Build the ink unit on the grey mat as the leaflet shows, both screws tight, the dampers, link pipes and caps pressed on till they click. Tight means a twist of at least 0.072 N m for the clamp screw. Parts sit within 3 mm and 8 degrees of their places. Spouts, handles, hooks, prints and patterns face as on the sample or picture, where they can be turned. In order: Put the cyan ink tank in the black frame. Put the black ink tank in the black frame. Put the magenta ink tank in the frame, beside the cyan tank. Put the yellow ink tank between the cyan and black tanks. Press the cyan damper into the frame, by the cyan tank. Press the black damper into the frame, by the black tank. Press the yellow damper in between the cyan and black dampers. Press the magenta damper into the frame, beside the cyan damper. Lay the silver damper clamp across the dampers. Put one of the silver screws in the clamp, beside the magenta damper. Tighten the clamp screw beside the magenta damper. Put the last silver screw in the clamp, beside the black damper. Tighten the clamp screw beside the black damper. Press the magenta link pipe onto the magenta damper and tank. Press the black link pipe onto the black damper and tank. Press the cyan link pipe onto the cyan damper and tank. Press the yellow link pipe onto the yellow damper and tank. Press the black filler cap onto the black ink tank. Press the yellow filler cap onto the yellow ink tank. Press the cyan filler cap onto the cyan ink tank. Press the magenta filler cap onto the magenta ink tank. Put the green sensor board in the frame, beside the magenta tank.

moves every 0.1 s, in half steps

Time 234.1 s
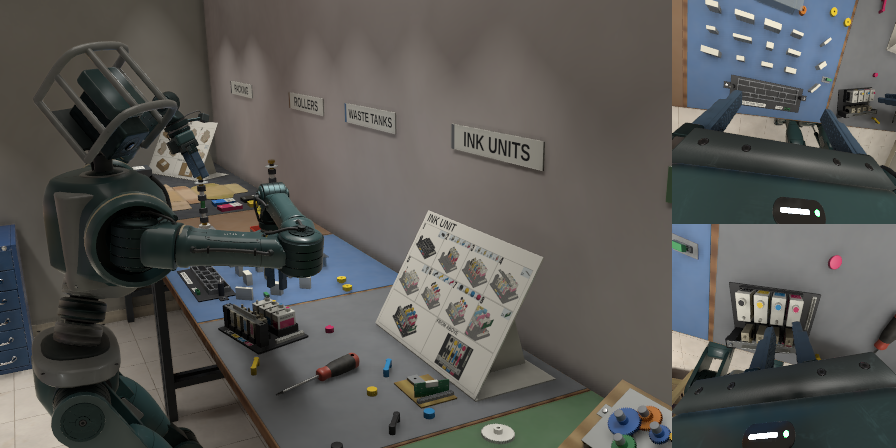C516 R464648647499600499589500454024e480604575 L403600743536593498538483409110e329600752

R604504472502418499500
R596508475501426497500
R574514481501440497500
R549516487500456500500
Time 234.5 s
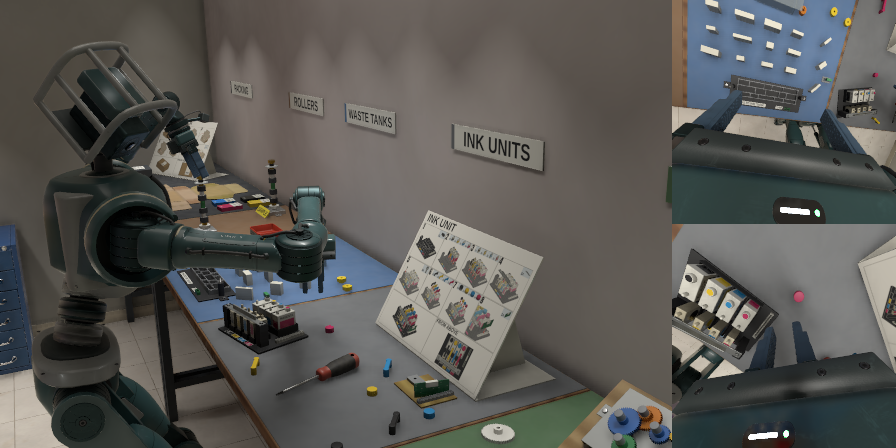C516 R484650642500600500600500505024e480604567 L403600743536593498538484409110e329600752

R524512494500476500500
hold
hold
R500500500
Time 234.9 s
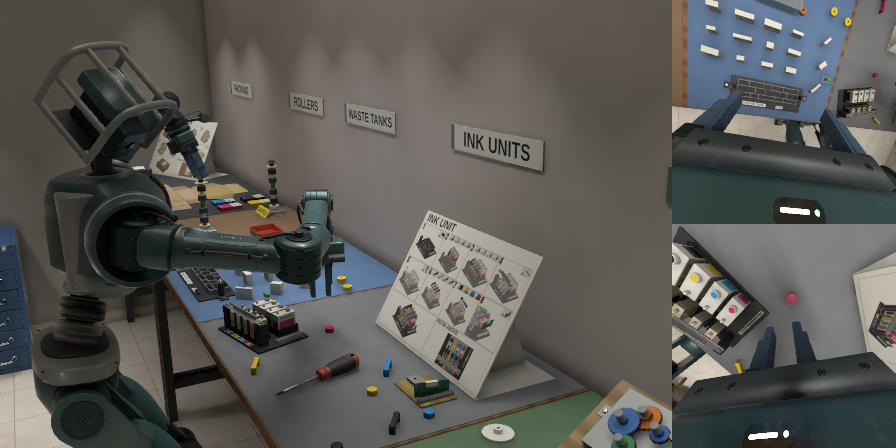C516 R487651641500600500599500515024e480604566 L403600743536593498538484409110e329600752

B500500501
B502500509
B505500524
B509500542
